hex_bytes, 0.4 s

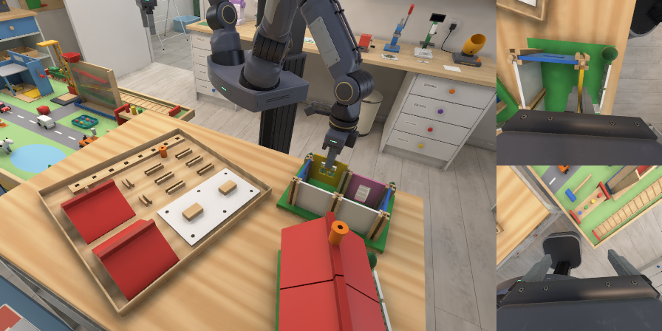R -399 295 1213, 0 100 0, -49 0 87, 110. L 251 469 578, 0 100 0, 50 0 86, 5. Base. Camera 1345, 3 65 76, 100 -4 0

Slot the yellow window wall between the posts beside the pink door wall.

80080080080080080000080B7FB8DE800800800FFF800800800
